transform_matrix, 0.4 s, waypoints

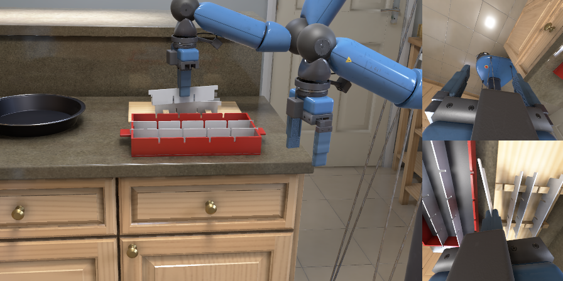R 546 -344 94, 0 0 -100, -1 -100 0, 2. L 443 123 87, 0 0 -100, 0 -100 0, 94. Base. Camera 1043 1051 507, -36 -86 -35, -93 37 3
right matrix: 1.000 -0.008 -0.003 0.546 -0.008 -1.000 0.001 -0.344 -0.003 -0.001 -1.000 0.094; gripper: 0.002
left matrix: 1.000 0.000 0.000 0.443 0.000 -1.000 0.001 0.123 0.000 -0.001 -1.000 0.087; gripper: 0.094
base: 0.000 0.000 0.000

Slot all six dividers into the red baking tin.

right matrix: 0.749 0.663 0.003 0.607 0.663 -0.749 -0.003 -0.279 0.000 0.004 -1.000 0.097; gripper: 0.000
left matrix: 1.000 0.000 0.000 0.444 0.000 -1.000 0.000 0.124 0.000 0.000 -1.000 0.086
